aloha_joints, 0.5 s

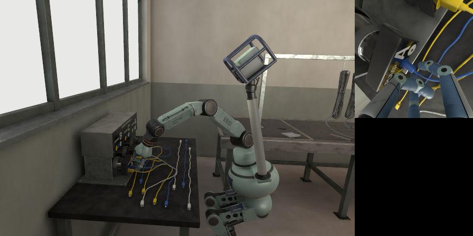R joints -35 35 64 -28 51 -133, 623 341 47, 43 0 -90, -90 0 -43, 27, tips 0 29 102, 17 9 146, -14 8 147. Torso joints 45. Base. Camera 343 1421 599, 5 -97 -24, -100 -6 3
[-0.615, 0.602, 1.117, -0.486, 0.896, -2.317, 0.19, 0.000, 0.029, 0.102, 0.017, 0.009, 0.146, -0.014, 0.008, 0.147, 0.045, 0.000, 0.000, 0.000]

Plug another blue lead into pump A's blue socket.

[-0.623, 0.568, 1.141, -0.489, 0.911, -2.309, 0.21, 0.000, 0.029, 0.102, 0.017, 0.010, 0.146, -0.017, 0.009, 0.147, 0.045, 0.000, 0.000, 0.000]
